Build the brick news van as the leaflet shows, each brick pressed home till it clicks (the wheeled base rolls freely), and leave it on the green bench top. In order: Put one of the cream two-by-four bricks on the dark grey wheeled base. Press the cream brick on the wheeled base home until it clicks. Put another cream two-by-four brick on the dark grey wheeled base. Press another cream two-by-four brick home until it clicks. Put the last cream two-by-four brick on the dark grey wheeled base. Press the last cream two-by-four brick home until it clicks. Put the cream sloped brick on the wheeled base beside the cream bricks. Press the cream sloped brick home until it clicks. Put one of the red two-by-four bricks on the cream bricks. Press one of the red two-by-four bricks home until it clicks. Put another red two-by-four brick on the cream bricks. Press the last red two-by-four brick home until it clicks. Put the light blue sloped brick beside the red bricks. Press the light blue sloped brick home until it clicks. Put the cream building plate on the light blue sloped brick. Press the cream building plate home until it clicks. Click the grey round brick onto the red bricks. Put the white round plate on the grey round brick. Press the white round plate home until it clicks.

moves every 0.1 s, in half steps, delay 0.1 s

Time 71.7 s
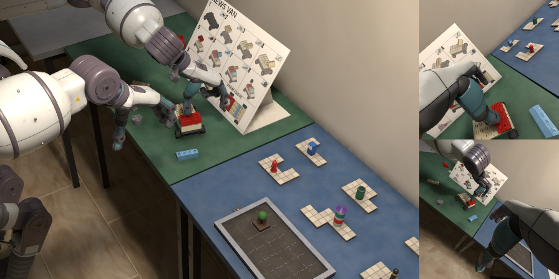C543 R461718489500600500575500566119t521486652i530630654m506630655e358665395 L501755560500600500405500469060t521497653i521387655m509446592e400697640

L507526503m500500501
L507530501
L509536502
L509542502t501498501
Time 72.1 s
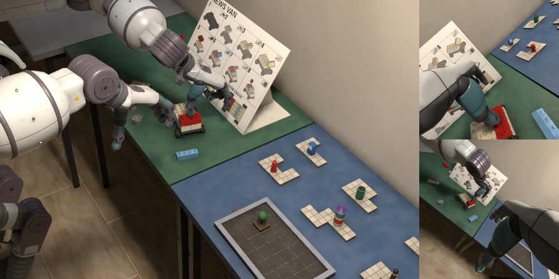C543 R460717489501600500575500566119t521486652i530630654m506630655e358665395 L502757560498600499405498469064t519501652i521387655m509446593e401700639

L506538502t502496501
Lt503494501
Lt504493502
Lt505492502
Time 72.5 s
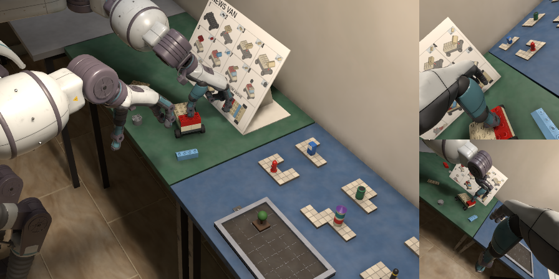C543 R460717489501600500575500566119t521486652i530630654m506630655e358665395 L502758560495600498405495470065t519502652i521387655m509446593e401700638

Lt505491502
L499522502t505490502
L494512501t505489502
L493498499t505490502e494488513
